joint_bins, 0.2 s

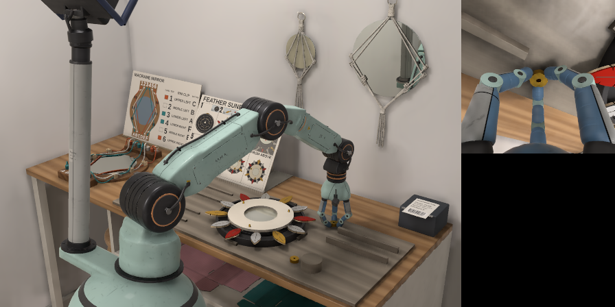R joints 11 56 60 1 55 -101, 618 -127 28, 0 -1 -100, 1 100 -1, 21, tips 0 -18 146, 16 9 146, -17 10 146. Torso joints 259. Base. Camera -857 -932 950, 71 59 -38, 64 -77 -2

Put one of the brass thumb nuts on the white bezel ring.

128 119 131 128 134 128 11 128 128 128 128 127 127 128 128 128 128 128 128 128
